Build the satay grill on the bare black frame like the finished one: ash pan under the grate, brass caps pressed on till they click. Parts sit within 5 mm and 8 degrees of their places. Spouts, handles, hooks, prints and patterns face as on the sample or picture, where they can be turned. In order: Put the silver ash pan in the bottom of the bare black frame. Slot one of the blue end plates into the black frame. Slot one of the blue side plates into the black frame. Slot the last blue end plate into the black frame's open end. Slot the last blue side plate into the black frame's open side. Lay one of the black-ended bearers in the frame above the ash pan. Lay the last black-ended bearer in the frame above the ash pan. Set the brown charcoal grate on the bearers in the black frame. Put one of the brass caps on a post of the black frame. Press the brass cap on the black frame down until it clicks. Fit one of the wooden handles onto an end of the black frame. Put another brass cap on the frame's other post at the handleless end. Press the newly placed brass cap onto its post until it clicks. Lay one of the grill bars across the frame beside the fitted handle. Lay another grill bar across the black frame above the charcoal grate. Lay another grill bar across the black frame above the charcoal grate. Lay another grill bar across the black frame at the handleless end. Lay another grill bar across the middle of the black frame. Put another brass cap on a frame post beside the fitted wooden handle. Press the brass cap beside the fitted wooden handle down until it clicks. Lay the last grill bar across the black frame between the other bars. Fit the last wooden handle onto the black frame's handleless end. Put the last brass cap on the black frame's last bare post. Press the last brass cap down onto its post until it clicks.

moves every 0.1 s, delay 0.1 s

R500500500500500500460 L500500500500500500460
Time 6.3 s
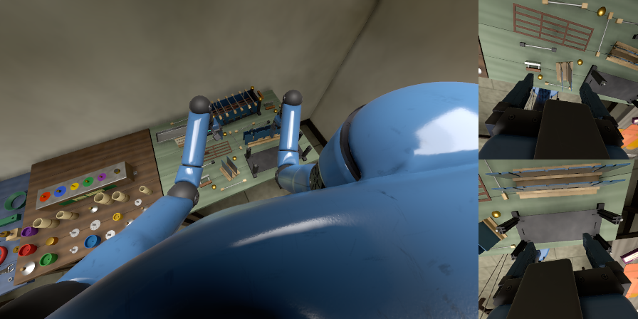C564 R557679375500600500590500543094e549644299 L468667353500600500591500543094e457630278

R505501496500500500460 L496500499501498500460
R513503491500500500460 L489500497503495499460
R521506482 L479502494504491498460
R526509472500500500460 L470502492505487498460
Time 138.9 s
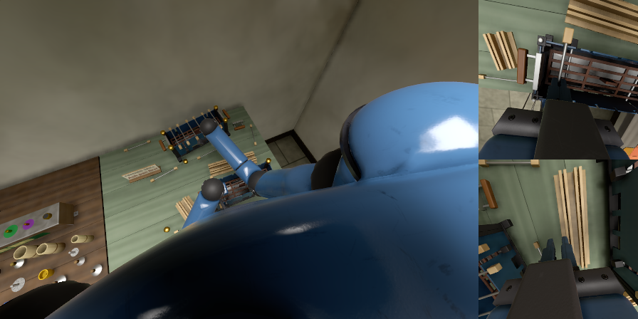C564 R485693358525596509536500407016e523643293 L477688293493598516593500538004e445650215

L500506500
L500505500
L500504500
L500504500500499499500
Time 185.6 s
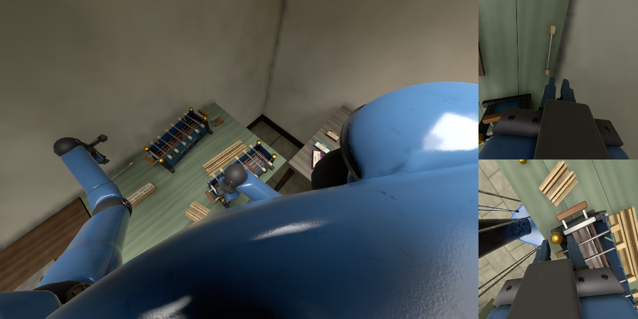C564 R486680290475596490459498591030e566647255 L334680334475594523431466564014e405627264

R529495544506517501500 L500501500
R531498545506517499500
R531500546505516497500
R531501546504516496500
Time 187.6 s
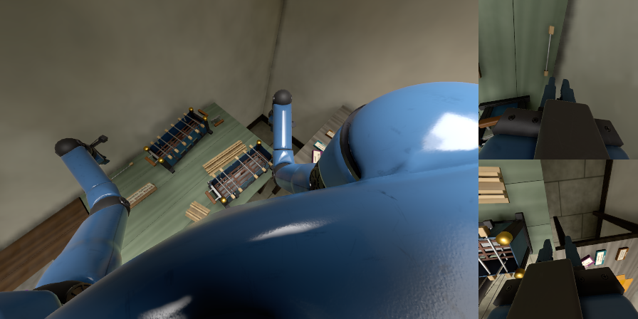C564 R554680384509599507566489574027e547643303 L333682334475594523431466564014e405626264

R527501537491515499500
R524500532491513499500
R520500526492510499500
R513500517494507499500
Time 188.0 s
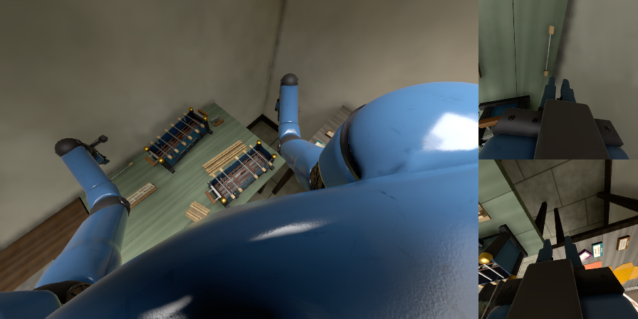C564 R566681400511599491581497559027e552628326 L333682334475594523431466564014e405626264

R507499510496505499500
R504499504
hold
R500500500500500500500
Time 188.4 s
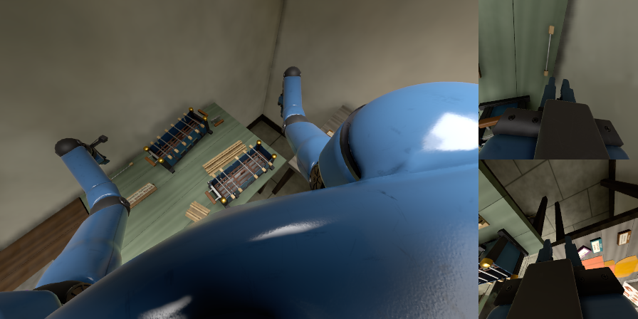C564 R570681406511598483585500552027e554617337 L333682334475594523431466564014e405626264

hold
hold
L500500500
R500504499e500505500 L500504500e500505499
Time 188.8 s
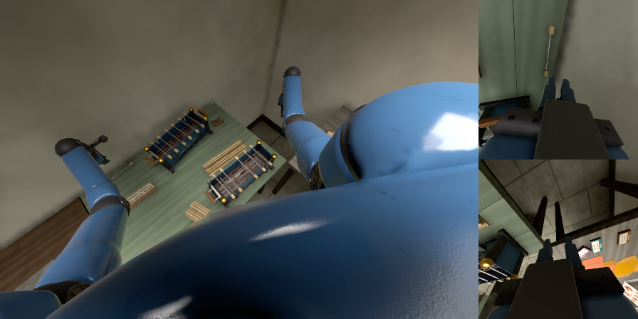C564 R570681406511598483585500552027e554617337 L333682334475594523431466564014e405626264

R500512499e500512500 L500512500e500513499
R500520500e500518500 L500519500e500519499
R500524500e500520501 L500524500e500521499
R500524500e500519501 L500524500e500521499
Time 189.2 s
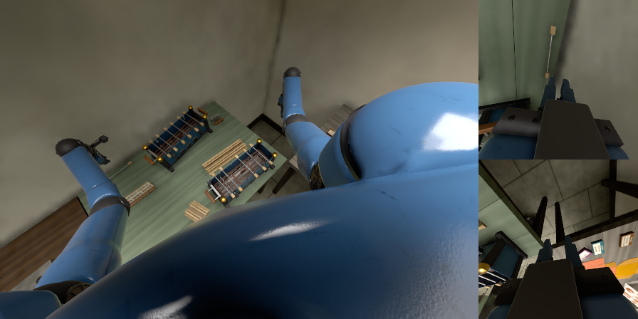C564 R570682406511598483585500552027e554617337 L333682334475594523431466564014e405626265

R500521500e500519501 L500521500e500520499
R500519500e500519500 L500519500e500520499
R500518499e500520500 L500518500e500520499
R500515499e500520500 L500516500e500520499
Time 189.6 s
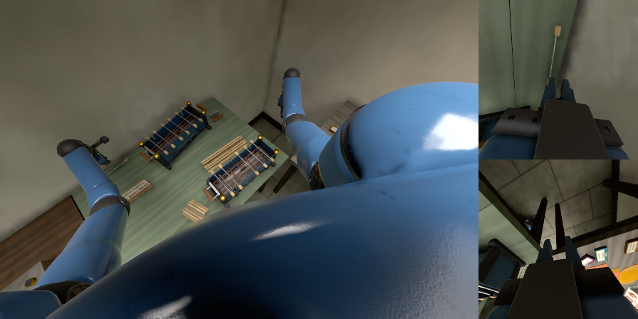C564 R570683406511598483585500552027e554616337 L333683334475594523431466564014e405626264

R500509500e500517500 L500509500e500517499
R500503500
hold
hold
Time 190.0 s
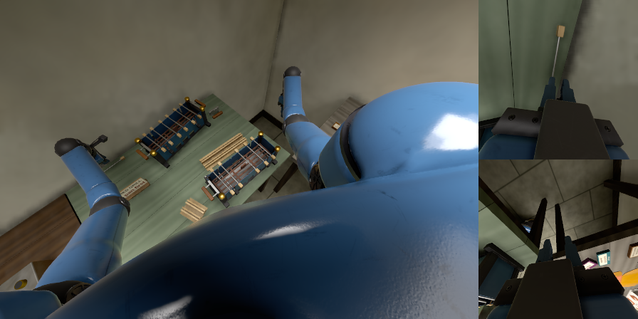C564 R570681406511598483585500552027e554617337 L333681334475594523431466564014e405626264

hold
hold
L498509500
L496517501
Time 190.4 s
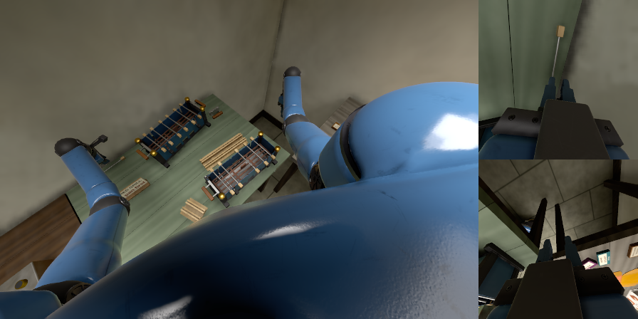C564 R570681406511598483585500552027e554617337 L333681334475594523431466564014e405626265

L494523502
L493527503
L495527502
L496523501501501501500
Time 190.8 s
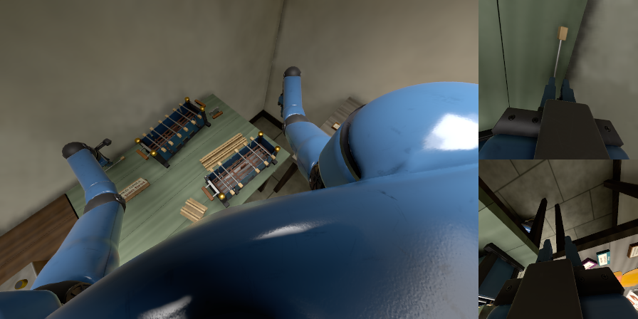C564 R570681406511598483585500552027e554617337 L331691335475594523431466564014e402622267

L498517500
L500512499500500500500
L500506500
hold
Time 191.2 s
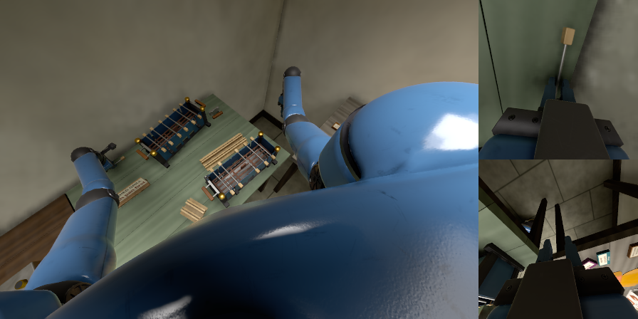C564 R570681406511598483585500552027e554617337 L330700335475594524432466564014e399619269

hold
L500501500500500500486
hold
hold
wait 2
